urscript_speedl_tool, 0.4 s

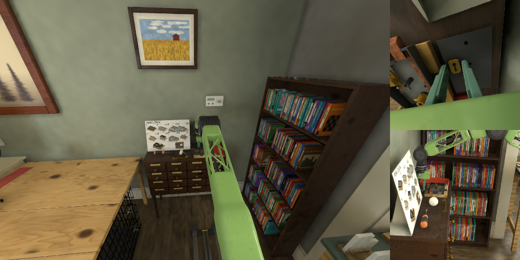R 37 730 1140, 1 100 0, -8 0 100, 30. Camera 744, 0 43 90, 100 0 0

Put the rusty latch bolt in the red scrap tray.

speedl(in_tool([0.038, -0.077, -0.105, 0.00, 0.00, 0.00]), a=5)
rq_move(183)
